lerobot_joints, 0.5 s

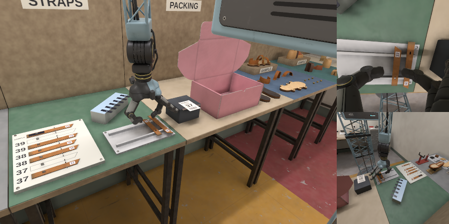R joints -11 68 -7 111 54 1 50, 598 12 56, 2 -10 -99, -11 -99 10, 39, tips 0 -32 158, 30 124 157, 0 30 160, -30 123 159. Torso joints 784. Base. Camera 12 442 496, 64 -60 -49, -66 -75 5
{"j1.pos": -11.1, "j2.pos": 68.3, "j3.pos": -7.4, "j4.pos": 110.7, "j5.pos": 54.3, "j6.pos": 1.2, "j7.pos": 50.5, "grip.pos": 26, "thumb_x.pos": 0.0, "thumb_y.pos": -32.5, "thumb_z.pos": 157.8, "index_x.pos": 30.3, "index_y.pos": 124.5, "index_z.pos": 156.9, "middle_x.pos": 0.0, "middle_y.pos": 29.9, "middle_z.pos": 160.3, "ring_x.pos": -30.3, "ring_y.pos": 122.9, "ring_z.pos": 158.7, "t1.pos": 784.1, "forward.pos": 0.0, "left.pos": 0.0, "turn_left.pos": 0.0}

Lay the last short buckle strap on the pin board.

{"j1.pos": -15.5, "j2.pos": 69.8, "j3.pos": -12.0, "j4.pos": 109.0, "j5.pos": 56.1, "j6.pos": 5.8, "j7.pos": 52.8, "grip.pos": 26, "thumb_x.pos": 0.0, "thumb_y.pos": -32.8, "thumb_z.pos": 157.8, "index_x.pos": 30.3, "index_y.pos": 124.5, "index_z.pos": 156.8, "middle_x.pos": 0.0, "middle_y.pos": 29.6, "middle_z.pos": 160.2, "ring_x.pos": -30.3, "ring_y.pos": 125.3, "ring_z.pos": 156.3, "t1.pos": 784.1, "forward.pos": 0.0, "left.pos": 0.0, "turn_left.pos": 0.0}
